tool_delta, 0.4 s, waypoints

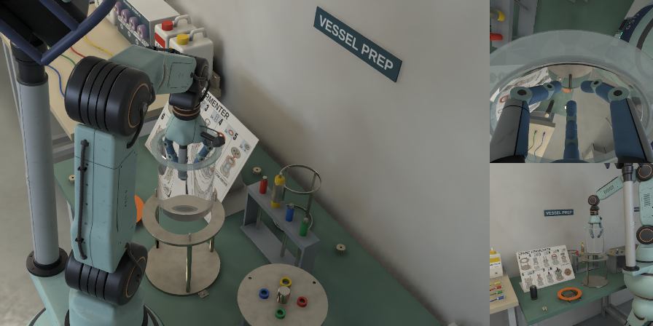R -65 887 1024, 1 100 -1, -90 0 -43, 34, tips 0 -26 146, 22 13 146, -20 12 146. Base. Camera 2036, 5 65 76, 100 -8 0

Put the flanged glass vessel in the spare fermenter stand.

R494502518500499490569t500473500i529524497m471527497 B500500500
